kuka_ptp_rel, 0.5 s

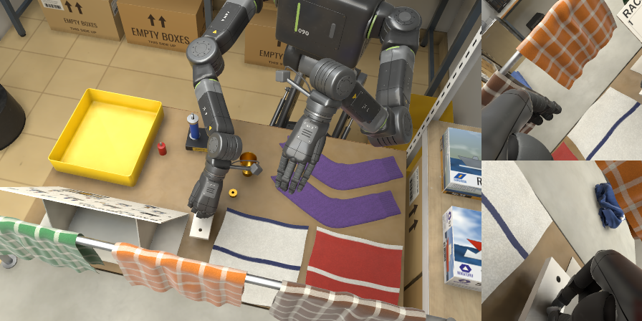R joints 80 5 -82 51 43 -62 28, 687 -41 75, 11 -29 -95, 94 34 0, 0, tips 15 38 124, 16 53 126, 6 45 63, -10 43 56, -22 42 50. L joints 82 18 -34 84 37 -112 32, 584 157 341, 0 0 -100, -100 0 0, 96, tips 15 12 123, 21 -106 124, 4 -106 125, -13 -107 122, -28 -104 102. Torso joints 293. Base. Camera 1099 304 1173, -47 -26 -84, -50 87 1

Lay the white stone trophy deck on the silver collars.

R: PTP_REL {A1 3.32, A2 7.42, A3 -0.34, A4 15.95, A5 2.16, A6 -6.90, A7 3.27}
R: GRIP(0.4)
L: PTP_REL {A1 0.11, A2 -0.03, A3 0.01, A4 -0.07, A5 0.01, A6 -0.04, A7 -0.02}
